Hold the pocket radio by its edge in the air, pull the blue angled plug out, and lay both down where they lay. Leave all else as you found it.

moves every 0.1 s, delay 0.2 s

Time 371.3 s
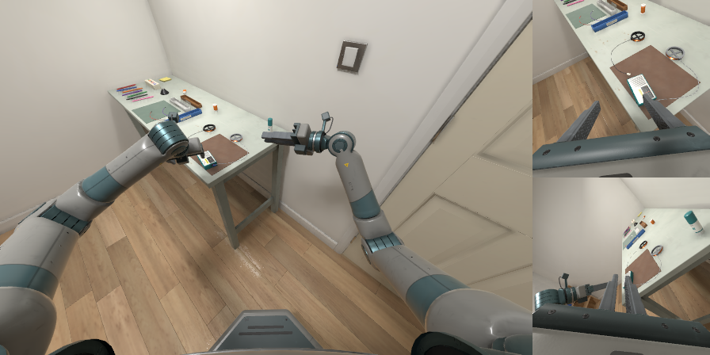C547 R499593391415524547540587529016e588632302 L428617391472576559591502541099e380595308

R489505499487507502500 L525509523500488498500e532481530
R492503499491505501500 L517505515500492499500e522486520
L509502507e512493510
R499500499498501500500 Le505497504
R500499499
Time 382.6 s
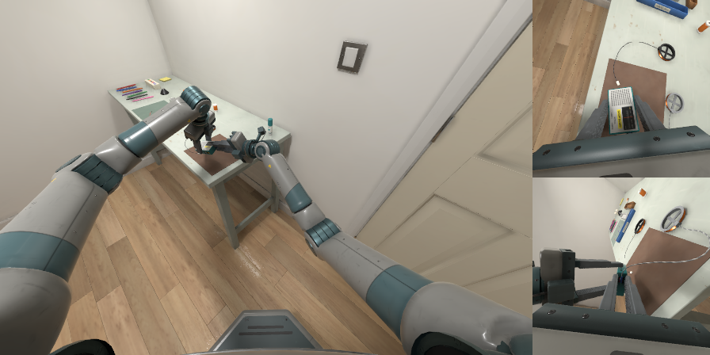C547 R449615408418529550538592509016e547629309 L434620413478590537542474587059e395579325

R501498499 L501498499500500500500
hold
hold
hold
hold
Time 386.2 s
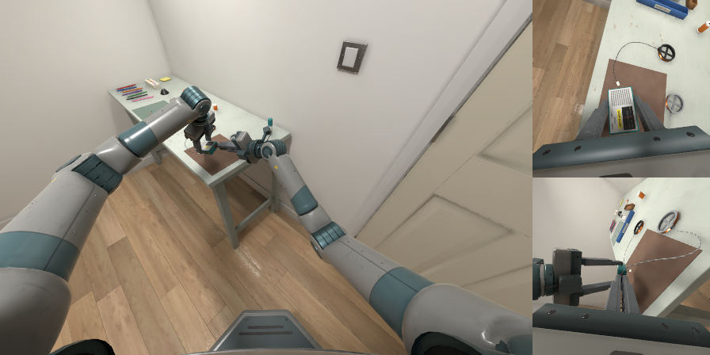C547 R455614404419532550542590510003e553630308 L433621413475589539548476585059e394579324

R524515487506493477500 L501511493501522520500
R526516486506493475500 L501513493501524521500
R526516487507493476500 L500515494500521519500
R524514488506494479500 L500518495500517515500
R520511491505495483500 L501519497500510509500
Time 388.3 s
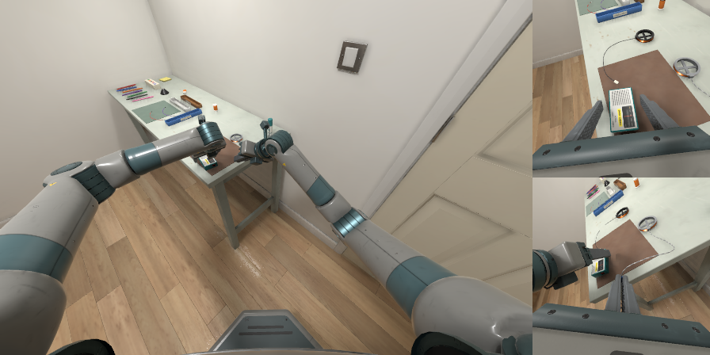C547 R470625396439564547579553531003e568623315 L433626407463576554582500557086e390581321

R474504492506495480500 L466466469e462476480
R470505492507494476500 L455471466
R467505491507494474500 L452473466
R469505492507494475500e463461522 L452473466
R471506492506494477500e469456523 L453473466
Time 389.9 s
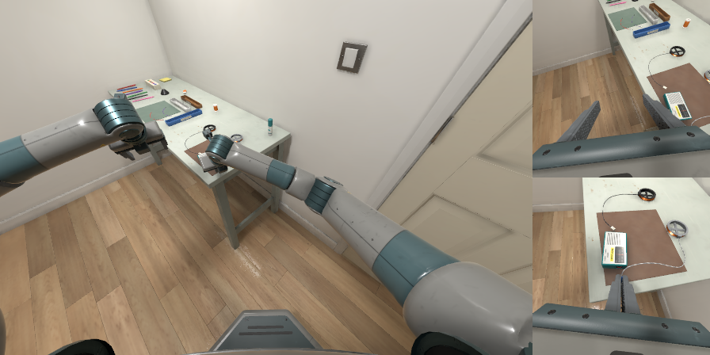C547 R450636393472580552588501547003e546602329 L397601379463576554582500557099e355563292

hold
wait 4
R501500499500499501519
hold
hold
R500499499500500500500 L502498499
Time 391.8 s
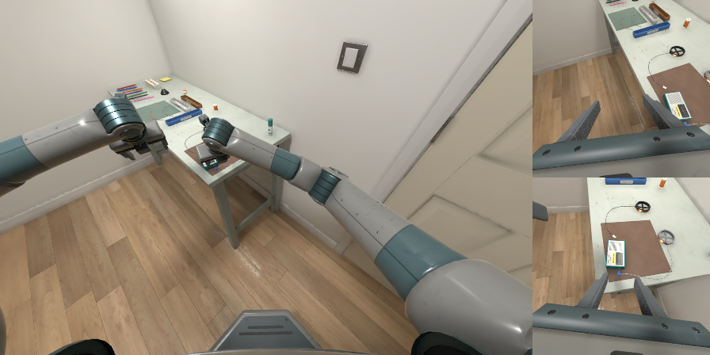C547 R453616385472580552588500548060e550594333 L397601379463576554582500557099e355563292

R506483489
hold
hold
hold
hold
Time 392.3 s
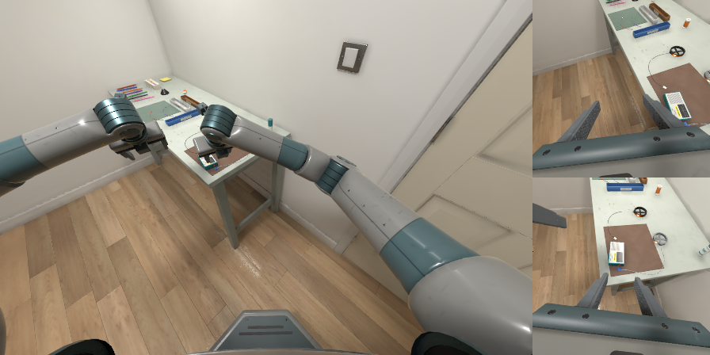C547 R456608380472581552588500547060e552588335 L397601379463576554582500557099e355563292

hold
hold
hold
hold
hold
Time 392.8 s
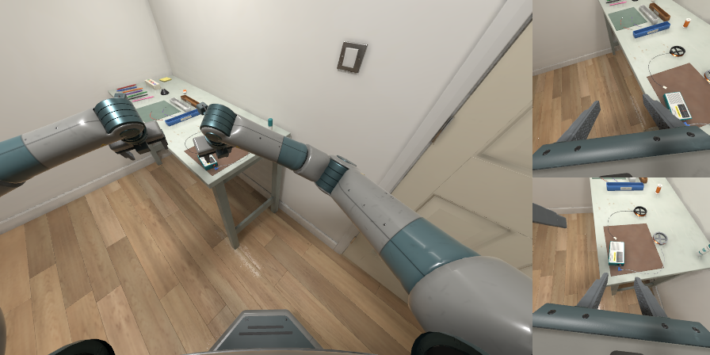C547 R456608380472581552588500547060e552588335 L397601379463576554582500557099e355563292

hold
hold
hold
hold
hold
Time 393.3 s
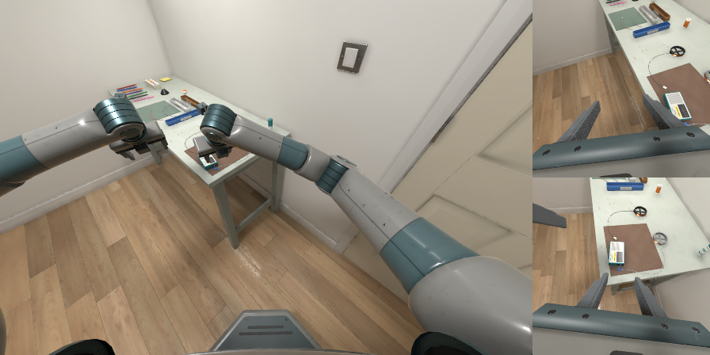C547 R456608380472581552588500547060e552588335 L397601379463576554582500557099e355563292

done
